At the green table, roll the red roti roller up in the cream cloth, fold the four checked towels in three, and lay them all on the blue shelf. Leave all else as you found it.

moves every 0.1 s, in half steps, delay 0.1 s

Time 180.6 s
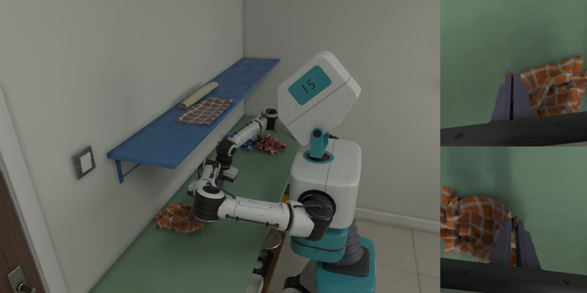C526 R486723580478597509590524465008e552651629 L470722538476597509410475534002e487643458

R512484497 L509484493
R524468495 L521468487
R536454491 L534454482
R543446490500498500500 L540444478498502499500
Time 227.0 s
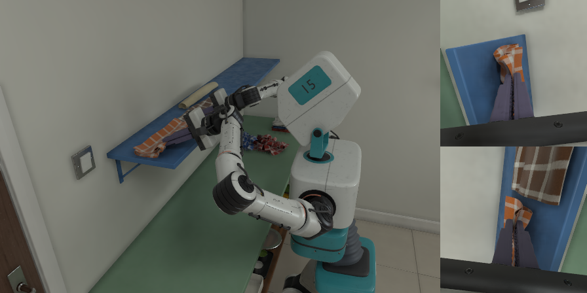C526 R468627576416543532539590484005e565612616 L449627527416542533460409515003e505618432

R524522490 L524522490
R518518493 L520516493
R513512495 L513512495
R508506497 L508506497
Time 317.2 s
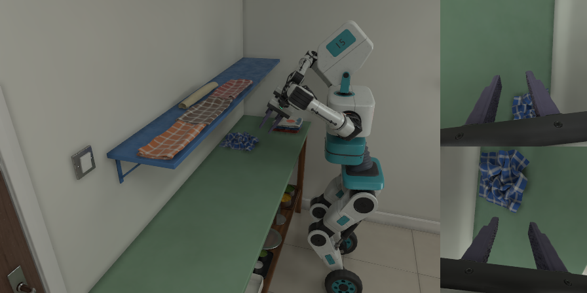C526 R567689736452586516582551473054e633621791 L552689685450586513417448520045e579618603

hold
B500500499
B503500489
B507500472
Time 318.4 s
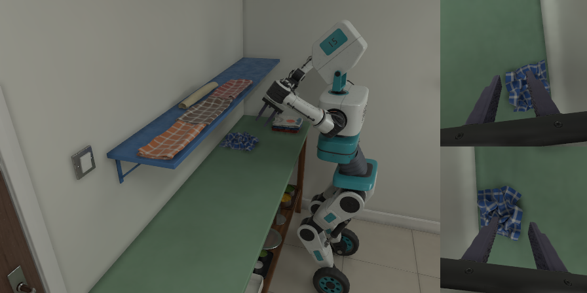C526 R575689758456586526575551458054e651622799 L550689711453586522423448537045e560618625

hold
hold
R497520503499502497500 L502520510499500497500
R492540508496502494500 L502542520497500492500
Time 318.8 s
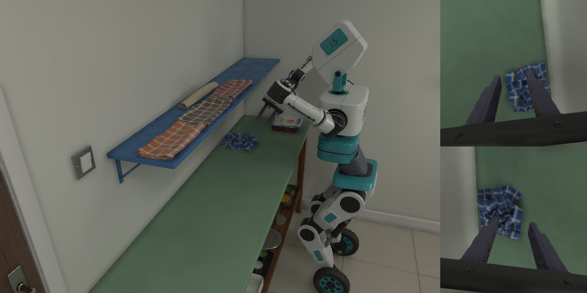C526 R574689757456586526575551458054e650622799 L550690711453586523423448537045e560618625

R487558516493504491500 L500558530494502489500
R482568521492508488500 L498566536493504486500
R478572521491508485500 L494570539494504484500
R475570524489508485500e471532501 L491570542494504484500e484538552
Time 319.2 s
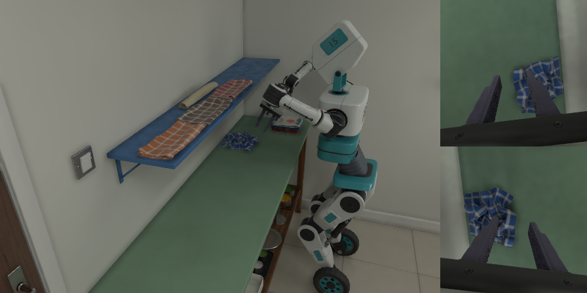C526 R571703761464590523577543452054e646627800 L550703718462590519419457540045e556623633

R471568527489510485500 L488568545492504483500e486540553
R468564530489512485500 L485564546491506481500e487546551
R463560532485514483500 L479560543490506478500
R457556536484516482500 L472556545490508478500
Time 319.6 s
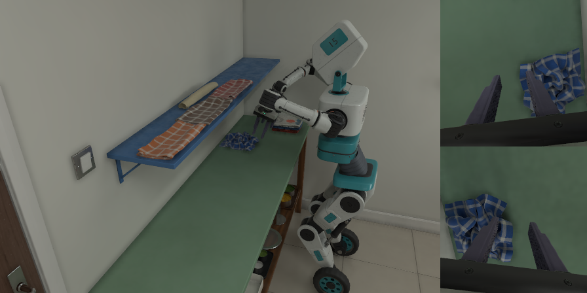C526 R565718767478596517577528442054e639635800 L547717727475596513416472546045e553633645

R451552538484516480500 L467550547489508480500
R449546537485514483500 L462548543489506480500
R451538534487512486500 L465540537490506483500
R457532530488512488500 L467532532493504486500
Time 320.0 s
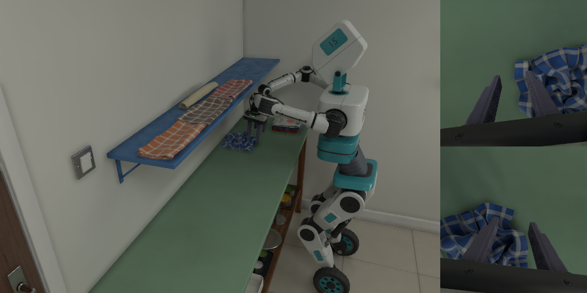C526 R554729775493600506572509432054e629645797 L540729737492600504415491552045e553646659

R465522522491510492500 L473522523496502490500
R473516517493506495500 L479514515497500492500
R485508509 L488506508
L496502505499500502500
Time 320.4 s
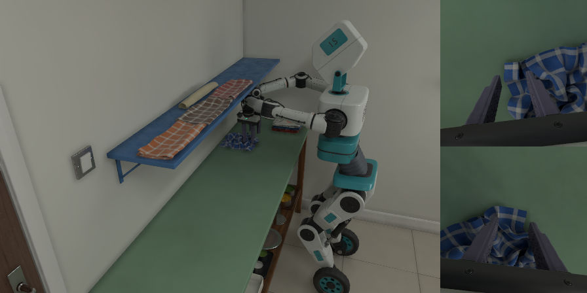C526 R548733779500600499568499427054e621653791 L535733741501600500416501554045e557655670

hold
hold
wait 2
R498498499
hold
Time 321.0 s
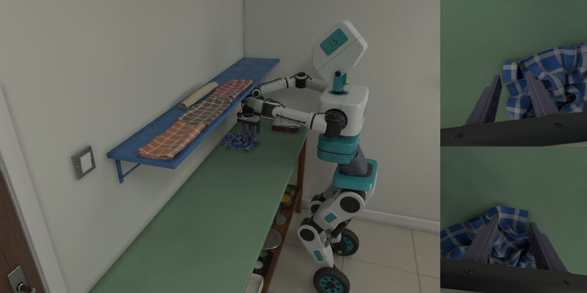C526 R547733780500600500569500427054e621653791 L535733742500600500416500554045e557655671

hold
hold
R497502501500502500492 L508502492499506497504
R497506501 L517506485498512495500
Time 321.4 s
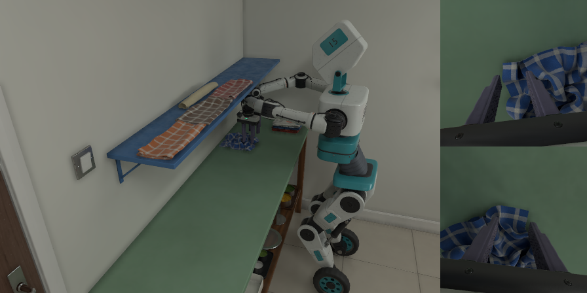C526 R547733780500600500568500427054e621653791 L535733742500600500416500554045e557655671

R498508499501504498500 L523512482498516495500
R498510499 L523516482497518497500e493496486
R498512499500502500500 L522520483497514497500
R499512502500502500500 L519520486497510497500
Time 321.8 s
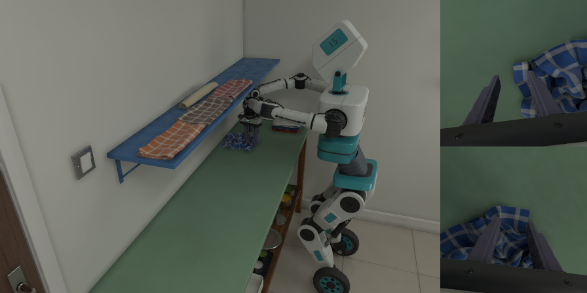C526 R546735779500600500567500426046e619654790 L539736738503600498423503564049e556655668

R499512502 L512524492497506497500
R498512499 L508528497
R497512501e498496495 L505530498
R499510502e499498497 L503526499
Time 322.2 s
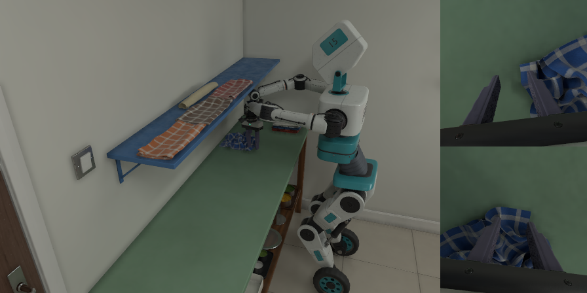C526 R546738780501600500566500425046e619656789 L542742736504600496426506567049e555658667

R500506500 L500522500
R500508500 L500516500
R498506499 L501510498
R498506499 L505508498
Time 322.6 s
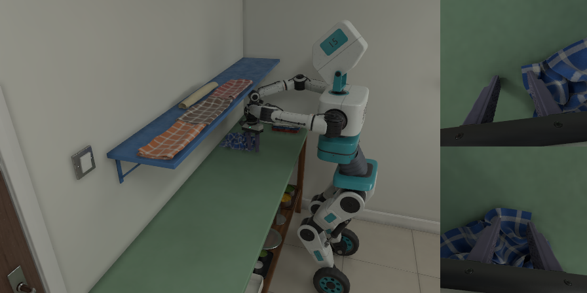C526 R546739780500600500566500425046e619656789 L542745736504600496425505566049e555660667

R500506500 L509504493
L515504489
R500504500 L520502484
R500504500 L521502481
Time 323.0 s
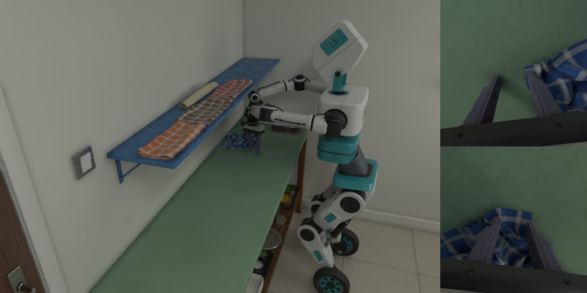C526 R546740780500600500566500425046e618657789 L544746735504600497425505566049e554660665

R500506500 L521502481
L520502483e494488482
R500504500 L520502484
R499504502 L517502485
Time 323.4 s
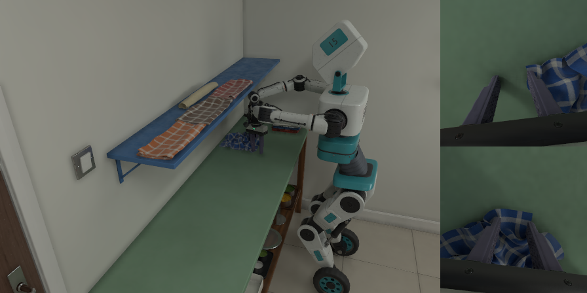C526 R546741780500600500566500425046e618657789 L548746731504600497425505566049e552658661

R499506502 L509498489
R500504500 L505494493500500500500
R500504500 L500488500503500503500
R500504500 L493484506506500507500
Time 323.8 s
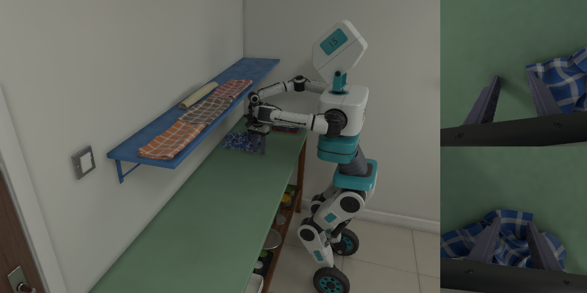C526 R546742780501600500566500425046e618658789 L550745729503600497425504566049e551656659

R500506500 L486486513505500504500
L476488520
R500504500 L471494527
R500506500 L469500528
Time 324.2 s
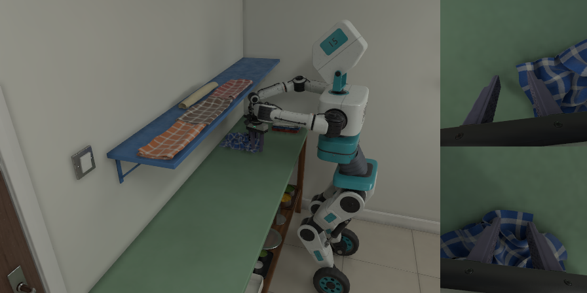C526 R546743780500600500566500425046e618658789 L546742732501600500425501566049e552655659

R500508500 L475506522
R500508500 L482510516
R502508501 L490512509
R501510503 L497512503
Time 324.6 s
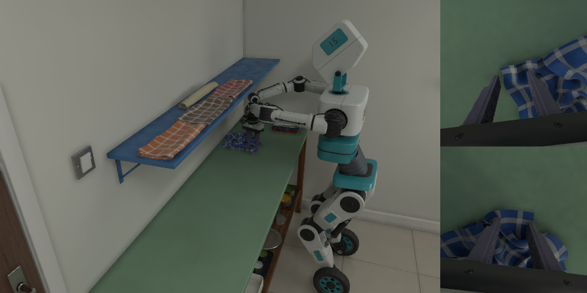C526 R546744780500600500566500425046e618659789 L541744737501600500425501567049e554658665

hold
L500502500
hold
hold
L497498503502500501486
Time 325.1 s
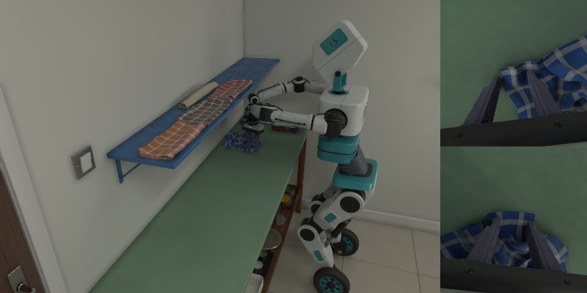C526 R546745780500600500566500425046e618659788 L541745737501600500425501567049e554659665

L494496504
L493496506
L495498507
L497504503
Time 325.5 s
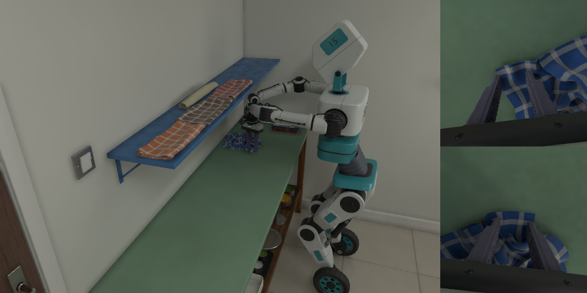C526 R546745780500600500566500425046e618659788 L540744738501600501425500567035e554659665

L497506501e502498505
hold
hold
hold
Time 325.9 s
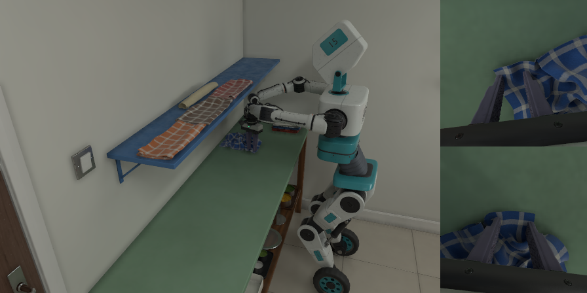C526 R546745780500600500566500425046e618659788 L540745738500600500425500567035e555659666

L500502500
R500504500 L500506500
R500506500 L500508500
R500508500 L500510500
R500508500 L500510500
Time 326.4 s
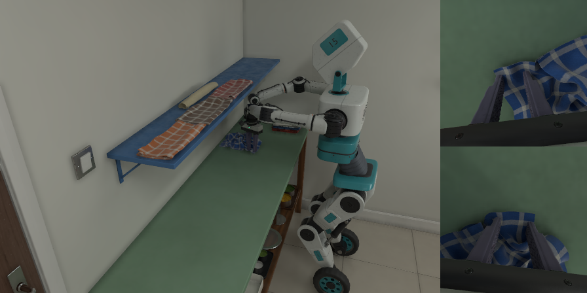C526 R546745780500600500566500425046e618660788 L540746738500600501425500567035e555660667

L500510500
R500504500
R500506500 L500510500
R500508500500500500496 L500510500498500499497
hold
